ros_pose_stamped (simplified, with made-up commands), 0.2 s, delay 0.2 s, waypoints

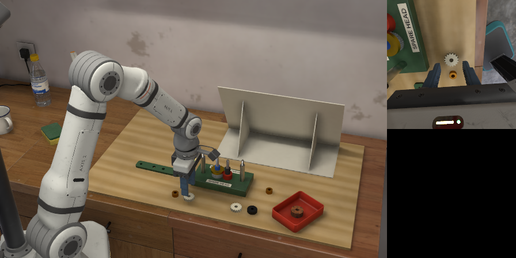R 425 253 60, 0 0 -100, -53 -85 0, 45. Base. Camera 230 -961 1077, 15 82 -55, 98 -19 -2
pose: {position: {x: 0.4250, y: 0.2531, z: 0.0601}, orientation: {x: -0.962, y: 0.274, z: 0.002, w: 0.002}}
gripper: {position: 0.0451}
base: {forward: 0.0000, left: 0.0000, turn_left: 0.000}

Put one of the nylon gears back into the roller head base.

pose: {position: {x: 0.4251, y: 0.2532, z: 0.0526}, orientation: {x: -0.961, y: 0.275, z: 0.001, w: 0.001}}
base: {forward: 0.0000, left: 0.0000, turn_left: -0.001}
